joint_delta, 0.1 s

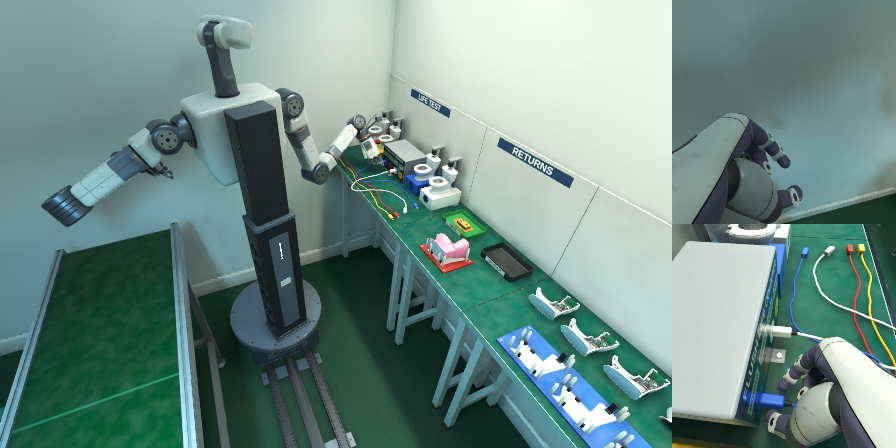R joints -2 14 79 104 -33 -108 129, 24 -688 44, -3 -56 -83, -87 42 -25, 13, tips 16 27 124, 15 66 126, 7 44 67, -10 40 60, -21 39 54. L joints -9 69 -12 131 67 -39 41, 400 202 125, -10 -57 -82, -98 17 0, 12, tips 15 -28 124, 15 -65 125, 6 -44 74, -10 -40 66, -22 -39 59. Torso joints 723. Base. Camera -1088 402 894, 63 -46 -63, -60 -80 -2

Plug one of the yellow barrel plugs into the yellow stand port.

R505499503499495503496499t500500500i500500500m499501504r500500503l500500502 L500500500500500500500501t500500500i499499500m500500500r500500500l501500500 B500500500
